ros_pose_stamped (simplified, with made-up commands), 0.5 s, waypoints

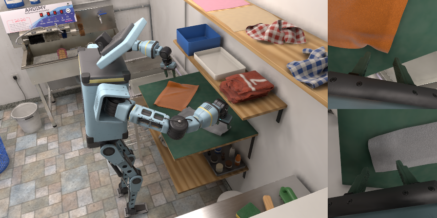R 629 -286 939, 28 19 -94, -58 82 0, 63. L 493 333 961, 14 0 -99, -73 67 -11, 54. Base. Camera -31 -1358 2092, 20 75 -64, 95 -30 -5
right_pose: {position: {x: 0.6286, y: -0.2856, z: 0.9387}, orientation: {x: -0.299, y: 0.939, z: 0.051, w: 0.163}}
right_gripper: {position: 0.0634}
left_pose: {position: {x: 0.4934, y: 0.3330, z: 0.9615}, orientation: {x: -0.403, y: 0.912, z: -0.030, w: 0.065}}
left_gripper: {position: 0.0538}
base: {forward: 0.0000, left: 0.0000, turn_left: 0.000}

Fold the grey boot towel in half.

right_pose: {position: {x: 0.6313, y: -0.2849, z: 0.9297}, orientation: {x: -0.293, y: 0.947, z: 0.051, w: 0.122}}
left_pose: {position: {x: 0.4935, y: 0.3333, z: 0.9616}, orientation: {x: -0.405, y: 0.912, z: -0.032, w: 0.065}}
base: {forward: -0.0001, left: 0.0000, turn_left: 0.000}
